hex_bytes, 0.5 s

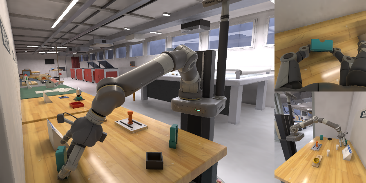R -242 318 471, -56 82 -12, -27 -5 96, 46, tips 0 -37 175, 30 118 162, 0 32 177, -30 119 162. Base. Camera 350, 0 17 99, 100 2 0

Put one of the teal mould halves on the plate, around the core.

81F8577367D77FB83BCB58007FD80980077685680081D80F80077B855800800800
